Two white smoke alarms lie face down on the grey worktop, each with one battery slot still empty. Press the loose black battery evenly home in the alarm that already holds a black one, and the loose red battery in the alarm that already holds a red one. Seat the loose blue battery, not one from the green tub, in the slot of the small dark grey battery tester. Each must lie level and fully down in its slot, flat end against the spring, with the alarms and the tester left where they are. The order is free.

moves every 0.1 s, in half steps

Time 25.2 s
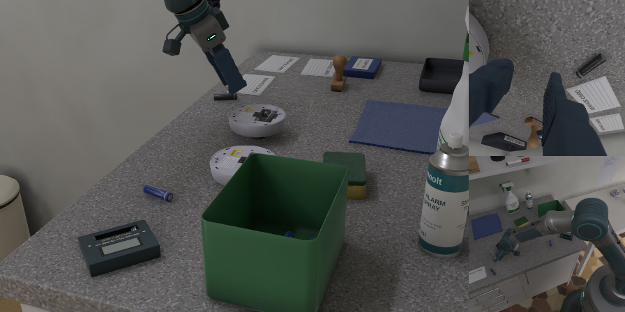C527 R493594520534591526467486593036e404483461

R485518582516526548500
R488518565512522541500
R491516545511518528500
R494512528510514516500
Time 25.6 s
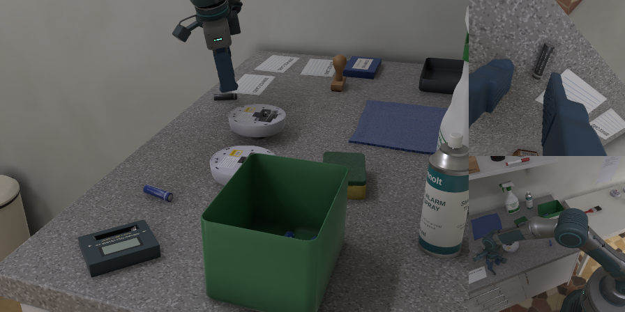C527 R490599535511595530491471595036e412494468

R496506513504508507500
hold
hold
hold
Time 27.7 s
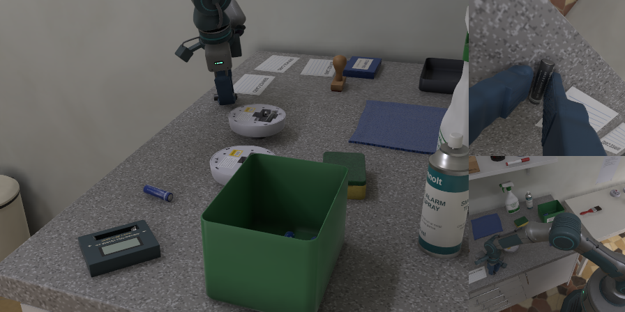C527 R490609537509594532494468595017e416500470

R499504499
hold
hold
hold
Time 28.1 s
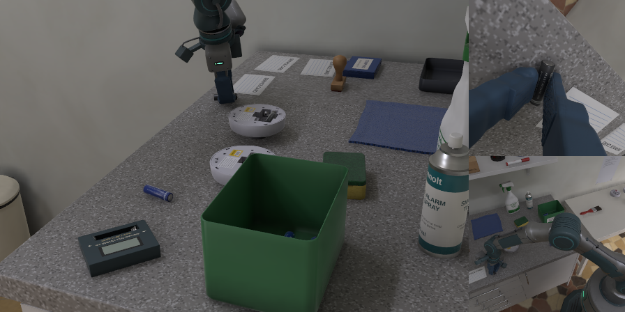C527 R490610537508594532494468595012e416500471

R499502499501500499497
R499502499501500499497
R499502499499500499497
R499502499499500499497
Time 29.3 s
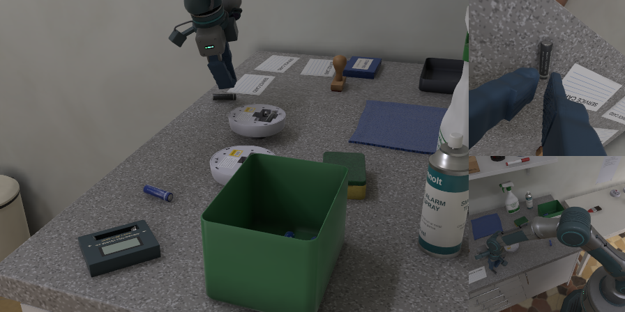C527 R492598531522593530512467594005e409490466

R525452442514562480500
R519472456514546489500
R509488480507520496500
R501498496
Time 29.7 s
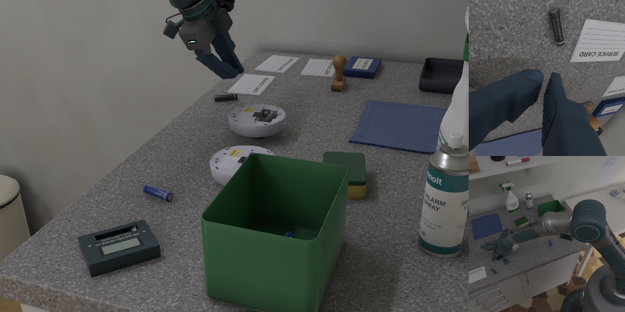C527 R496592523539588528537457583006e403483461

hold
hold
R496498504499492501530
R493502513494482503500
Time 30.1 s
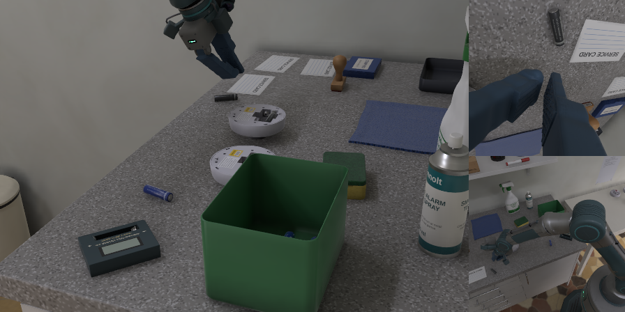C527 R496592523538588528535458584006e403483461

R488508523490468504500
R484512530489458506500
R484514532490454507500
R484516532491452508500
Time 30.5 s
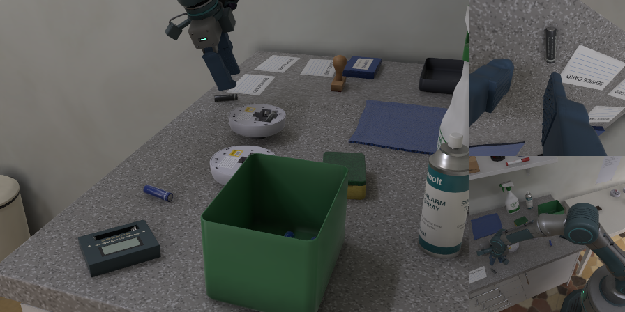C527 R493595529527592530511466593036e407488464

R486518528496456513500
R487518521498464516500
R491514514498474513500
R493510510500482508500
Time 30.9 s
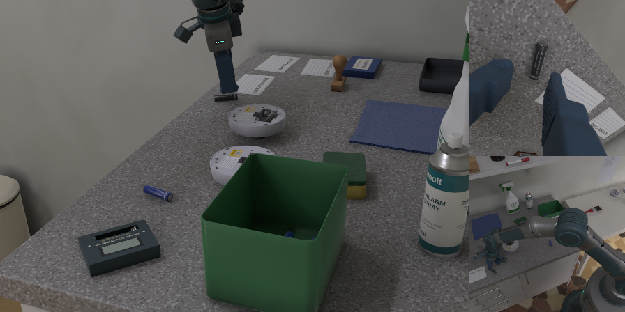C527 R491599535509594532488469594036e413495468

R494504503501490504500
hold
hold
hold
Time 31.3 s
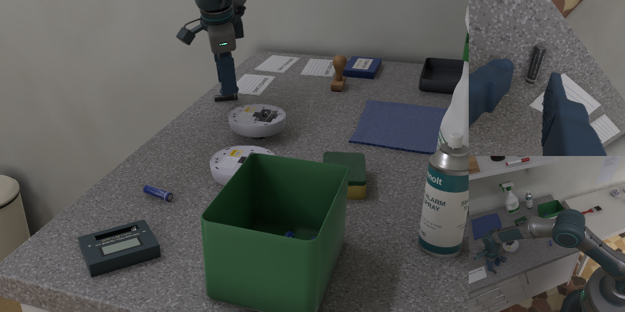C527 R490600535506594533484468594036e414496468

R499508499500502500490
R499520499500504500481
R499526499500504500500
R499526499500504500500
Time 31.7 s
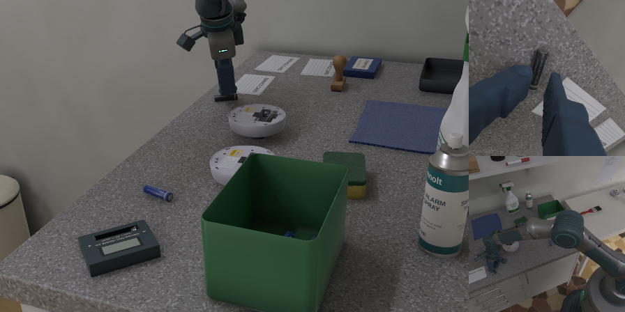C527 R490604535506594533486468594017e415498469

R499526499
R499522499500502500500
R499516499
R499510499
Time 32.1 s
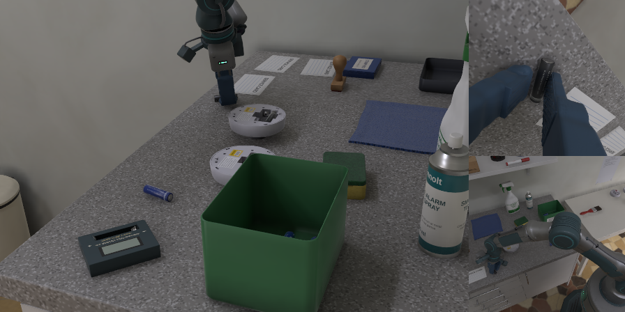C527 R490609536506594532488468594017e417500470

R499506499
hold
R497506500
R497506500501500501492
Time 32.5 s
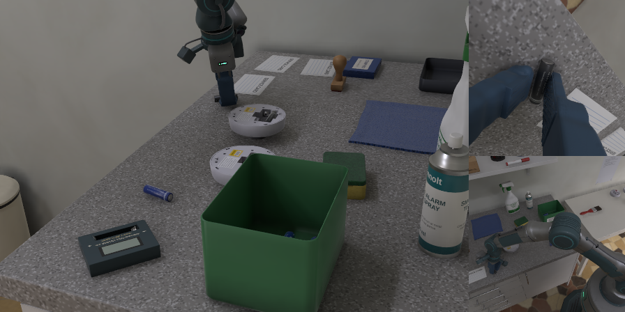C527 R490609535507594532488469594017e417500470

hold
hold
hold
hold
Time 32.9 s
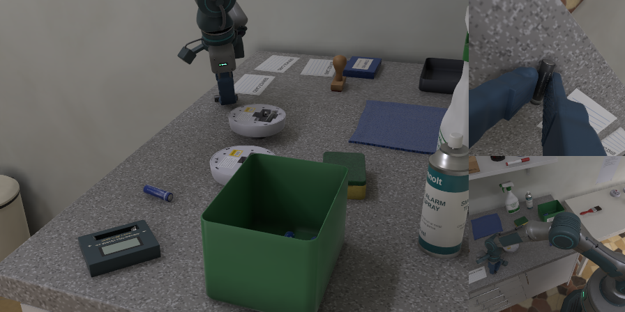C527 R490610535506594533488468594012e417501470

hold
R497504500499500499496
hold
hold
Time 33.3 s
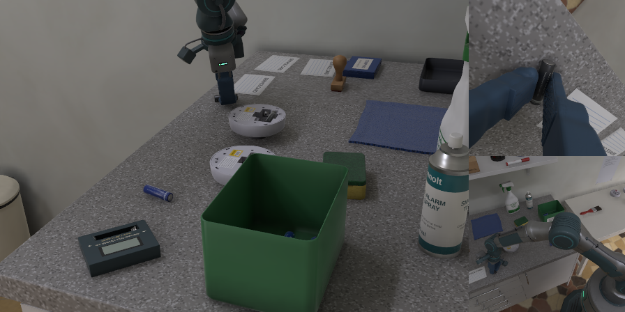C527 R490610535506594532488469594012e417500470

R499484496500502500500
R500460489500508497500
R506436475499526490500
R512430461500544483500
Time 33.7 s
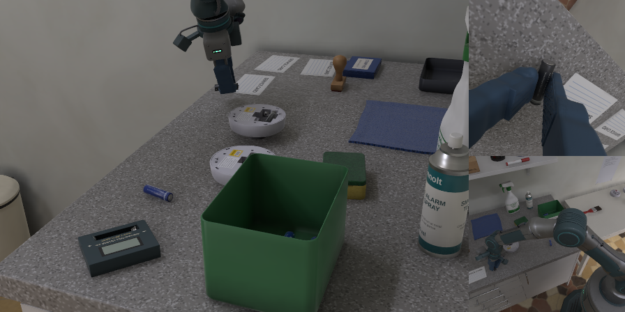C527 R491601532515594531500469595012e413495467

R517440455504554479500
R520454452510556479500
R522464451516558482500
R523470446521558490500
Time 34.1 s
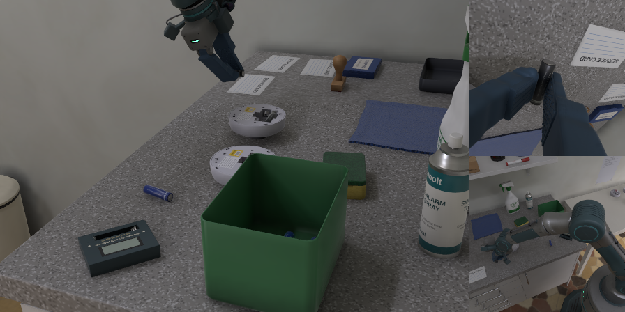C527 R496592521540587527534458584012e404484461

R523476444523558500500
R522482442524556510500
R522486442524556513500
R522488442524558513500
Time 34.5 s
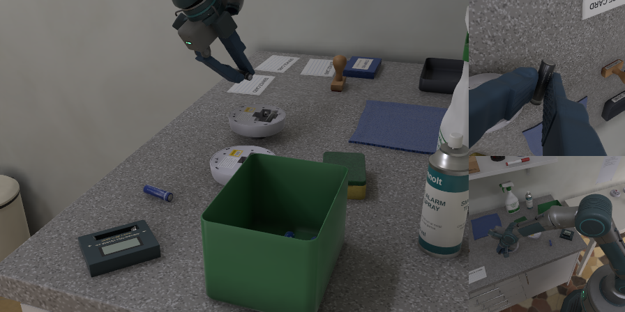C527 R501588511545586525564449557012e402480456

R520492444522556514500
R518496444518556519500
R517502446510556524500
R515506452501554530500
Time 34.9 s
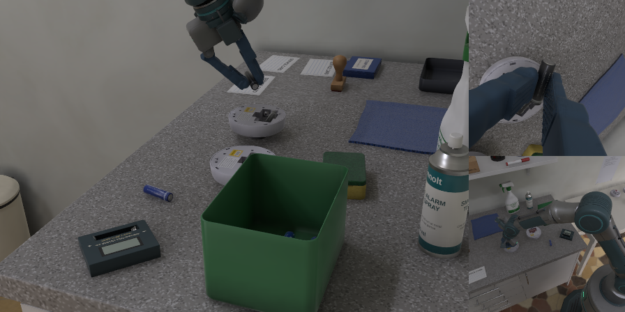C527 R506588498540590516590458513012e405481453

R513508456491552534500
R510508459484550532500
R509510463479546527500
R505512470479540521500
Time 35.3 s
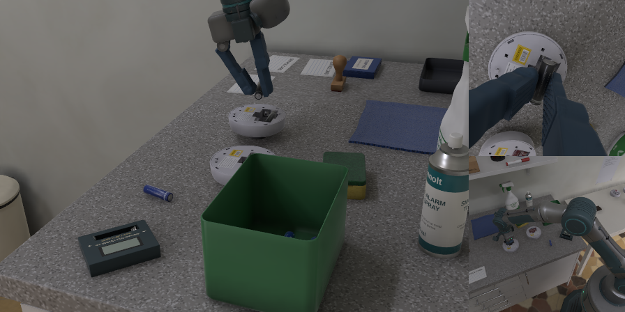C527 R509591489520598493596479482011e414490456

R502512479484532513500
R500510486490522504500
R499504493496510501500
hold
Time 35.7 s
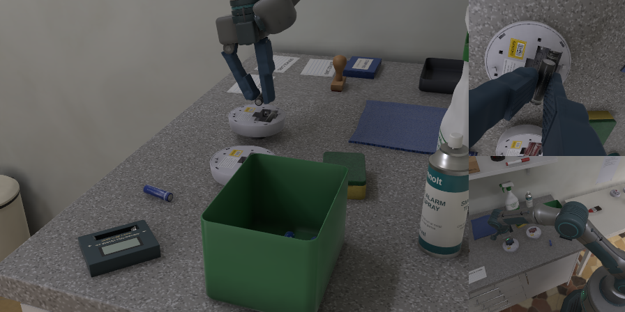C527 R509593487515598484594481470011e419496459

hold
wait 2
R499498501
hold
hold
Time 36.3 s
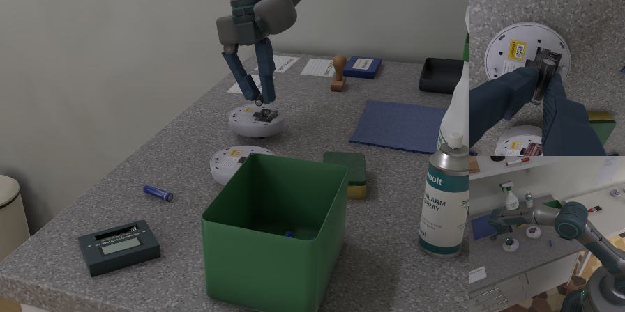C527 R509593487515598485594481471011e419496459

R497498500
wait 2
R497502500
R496510499
R496514499
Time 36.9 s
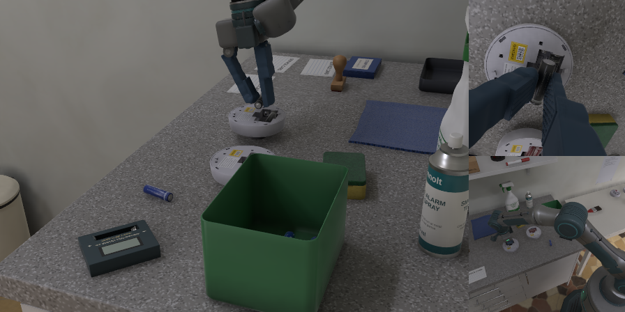C527 R509595487515598485594481471011e419496459

R496514499
R497514500499498499500
R497512500
R497508500500500500500
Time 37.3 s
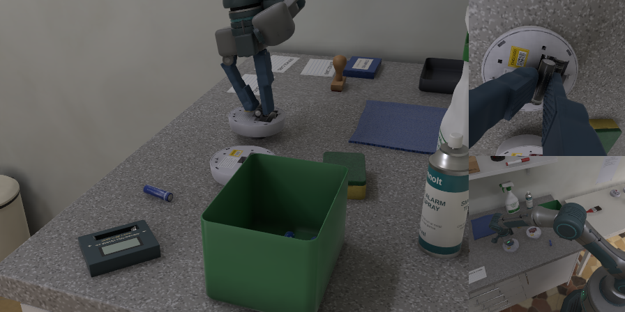C527 R509598487515598484594481472011e420497460

R499506499
hold
R499500499500500500510
R497498500500500500503
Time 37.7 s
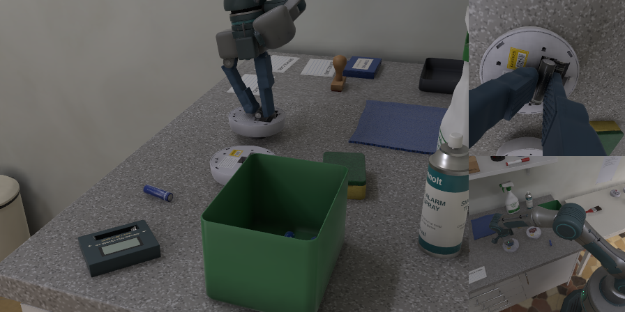C527 R509599487515598484594481471012e420498460

R497496500
R497488500
R497482500503500503500
R494480506510500510500
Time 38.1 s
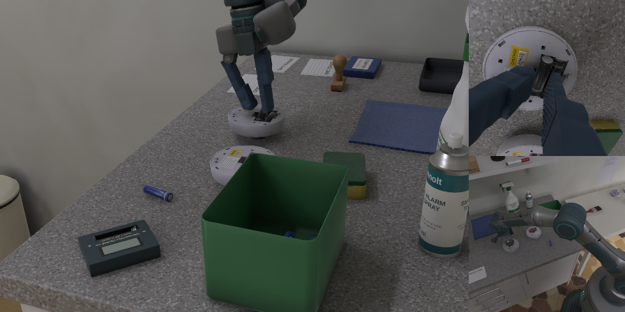C527 R509597488513598486594483471015e420498460

R490484510518500519500
R487490515521502524500
R487494515522502526500
R491496511515500516500
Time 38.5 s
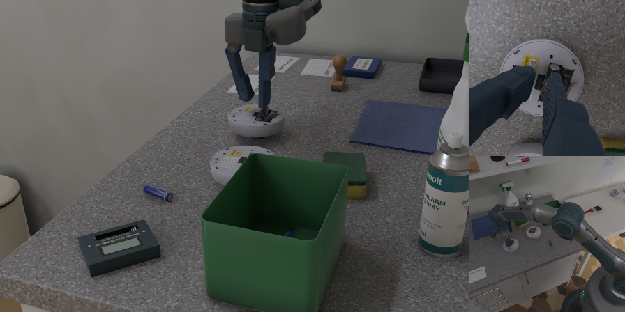C527 R507595490497600499595502469015e424501457

hold
hold
R499498499500500500500
R499498499
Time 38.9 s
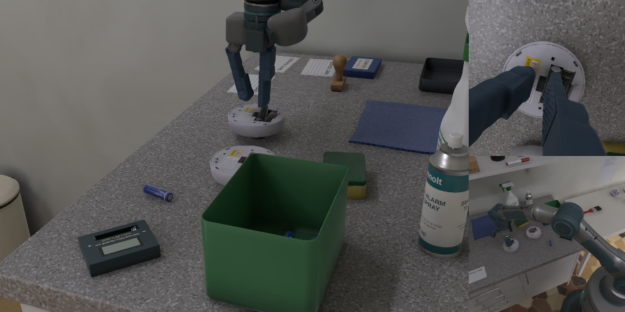C527 R507595491495600501595505469015e425502456

hold
R497502500
R499506499
R497508497
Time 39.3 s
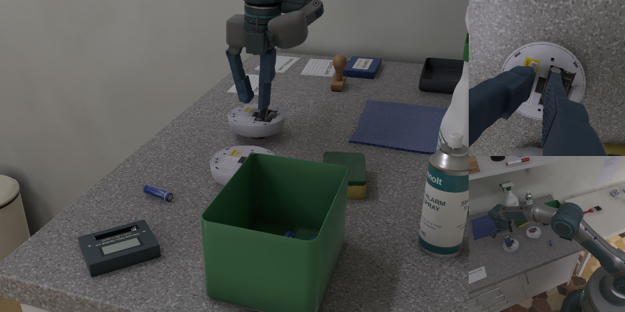C527 R507597491495600501595505469015e426502456

R494508497
R494510497
R494514497
R496516496
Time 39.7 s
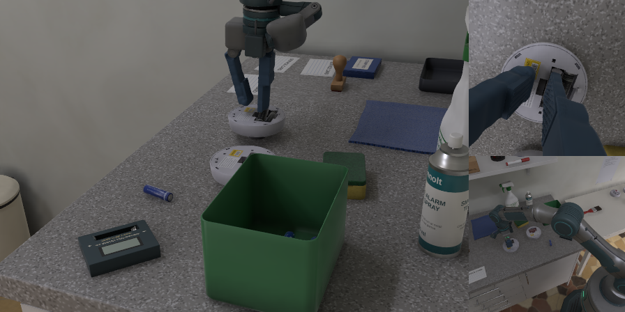C527 R506597491496600502595505470015e425502456

R494518494
R494520494
R496508499
R497508500
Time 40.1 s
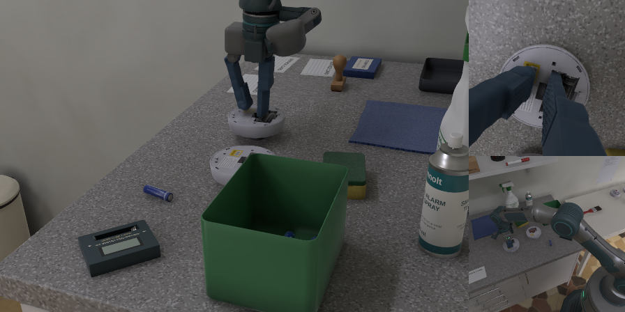C527 R506599490496600502595505470015e426503456

R500510500
hold
hold
hold
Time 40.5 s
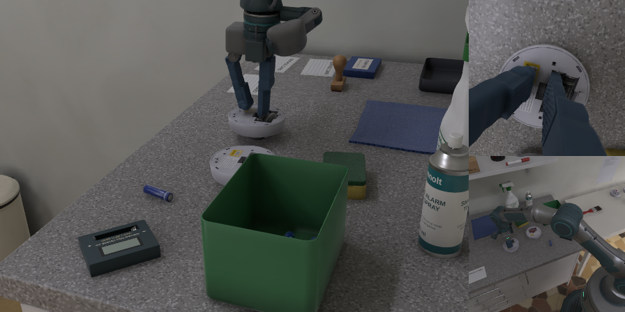C527 R506599491495600502595505470015e426503456

R497490500
R497472500
R494462494503496494500
R487466484506490486521
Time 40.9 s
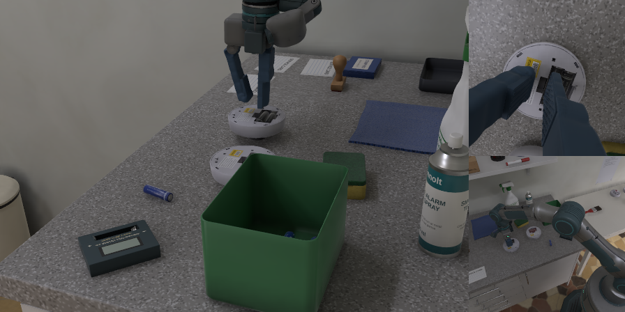C527 R506595490498600503596503472015e424500456

R483474474507482470500
R476478467510476456500
R468480459509472449500
R464484449503468446500
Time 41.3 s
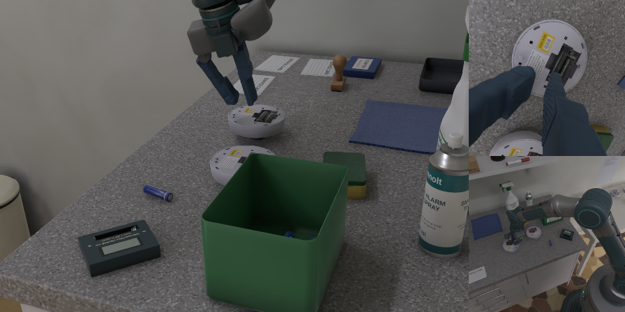C527 R501591482529595512596472490015e408482448

R454490436493462453500
R443494422482458464500
R434498413473454481500
R429504407469454494500
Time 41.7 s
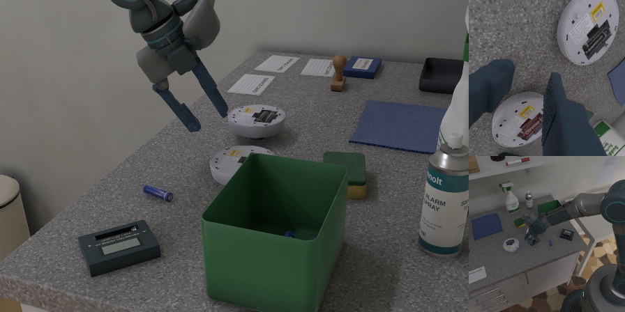C527 R488590464546588513584453525036e392470439

R432510407467454501500
R436514415470456507500
R444514426477460514500
R453514437486464517500
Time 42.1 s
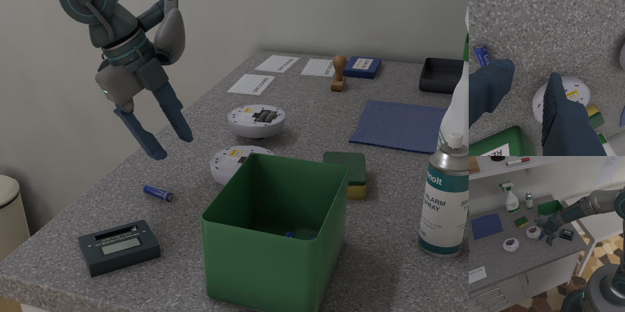C527 R475593447538592509572465559036e385467432

R461516449493468515500
R466518457500470514500
R473518467503472509500
R480516477504476504500
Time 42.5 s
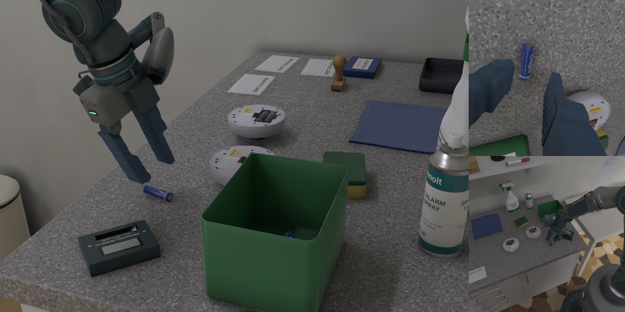C527 R469598438527595517560469574036e386467427

R486512486503482500500
R492510491501488499500
R494506497
hold
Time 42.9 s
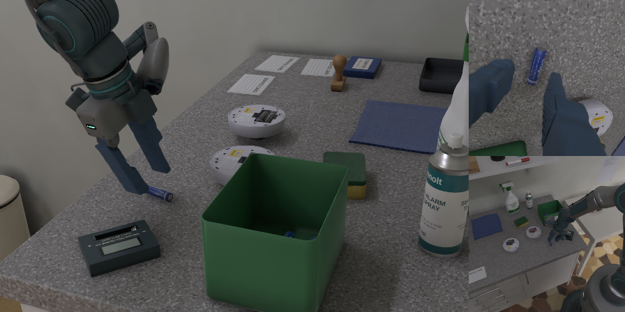C527 R468600436526594520554468578036e388468425

hold
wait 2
R499508501499500499490
R499518501499498499482
R501526501500498500500
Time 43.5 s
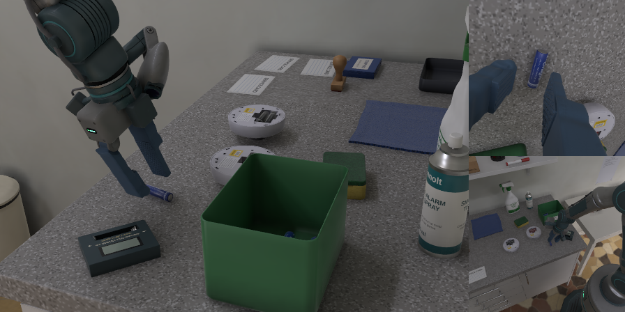C527 R468602437527594520554468578026e389469425

R501526501
R500526503
R499522501
R497516500
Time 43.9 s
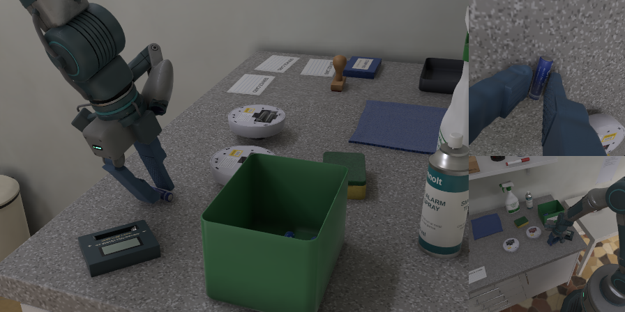C527 R469608437526594520553468578018e395471425

R497510500
R497506500
R499504501
R499504501500500500492
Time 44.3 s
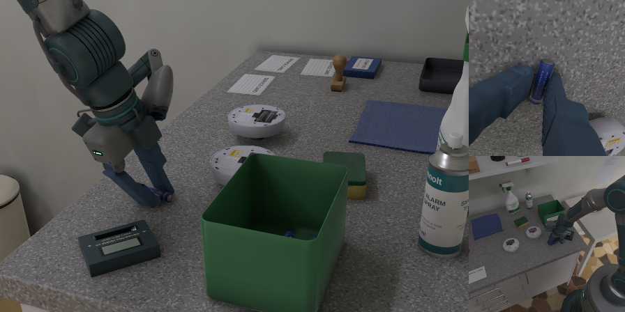C527 R469609437526594520553468578016e396472425

hold
hold
hold
hold
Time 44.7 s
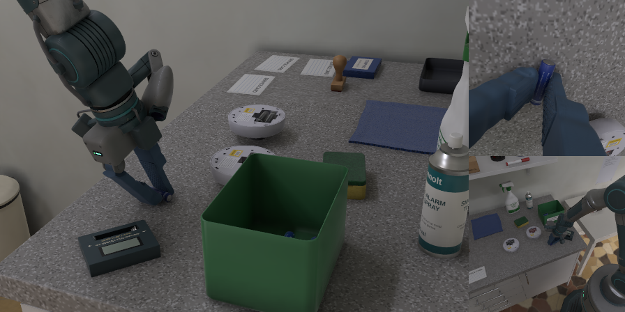C527 R469610436526594520553468578011e396472425

R500502503500500500497
R500502503500500500497
R500502503499500499497
R499502501499500499497
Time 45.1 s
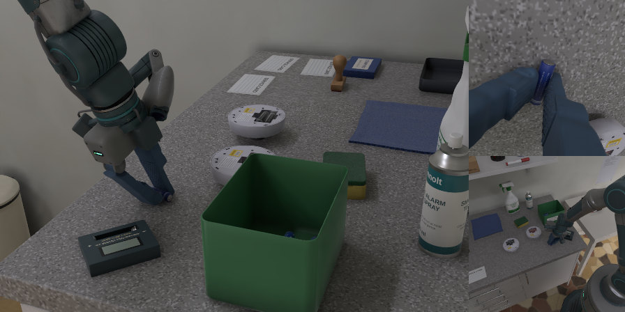C527 R469610437526594520553469579011e396472425

R499500501500500500497
R497486500500502500497
R493470496499506499497
R490460490497518500504
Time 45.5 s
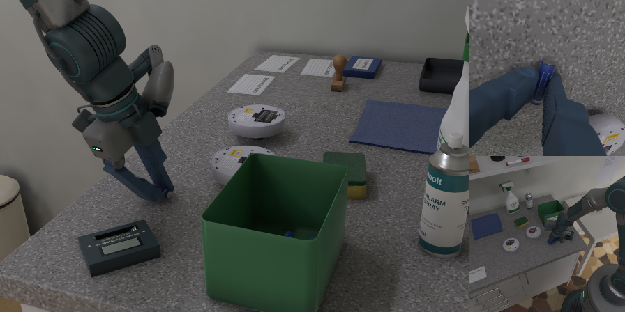C527 R469607436526594519555469578011e393470425

R492458483496530501500
R492464480496538499500
R490472479496540496500
R492476477497544494500
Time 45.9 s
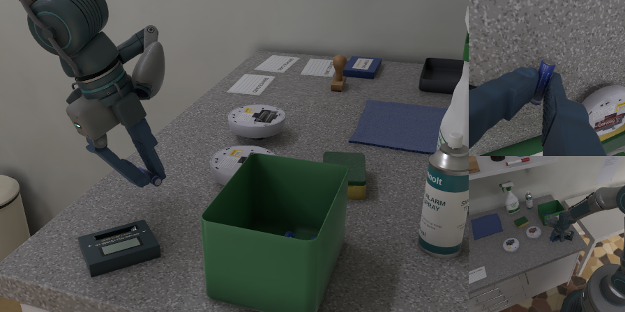C527 R467600432531595509573470561011e385467426

R493478473501546493500
R490482470507550493500
R489482466511554494500
R488486465514558497500
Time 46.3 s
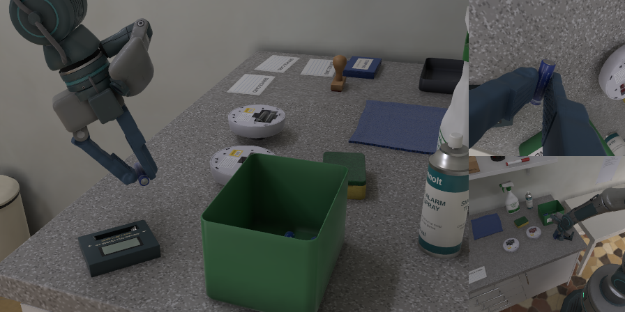C527 R465596425537593500589465529011e379464426

R488488462518560499500
R486490460520560500500
R485492462520560500500
R486496463518560502500
